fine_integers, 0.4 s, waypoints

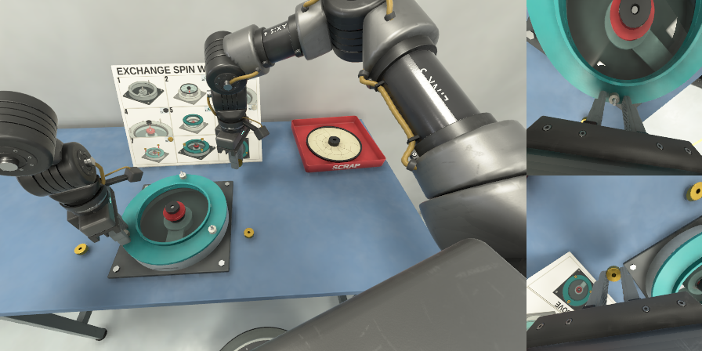R 575 -138 78, 0 1 -100, -76 65 0, 22. L 465 170 68, 0 0 -100, -99 -14 0, 29. Base. Camera 123 -31 527, 62 -26 -74, -39 -92 0
57466,-13773,7832,-13193,28487,83,2225,46495,16951,6850,23669,-20639,-5,2869,0,0,0

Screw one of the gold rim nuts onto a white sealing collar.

58640,-3945,11246,-23936,20381,68,44,46578,17174,9349,23754,-20532,-7,3569,2,0,0
